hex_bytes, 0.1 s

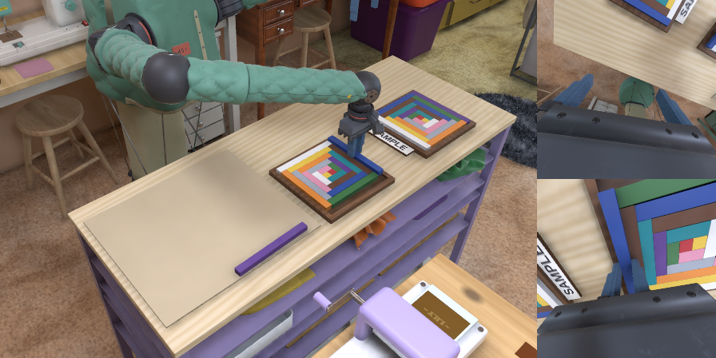R 247 940 1153, 0 100 0, -77 0 -64, 19. L 295 693 1533, 0 100 0, -64 0 -77, 110. Camera 983, 0 67 74, 100 0 0

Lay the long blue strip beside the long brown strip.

80180480F800800800D7C801801800800800800000
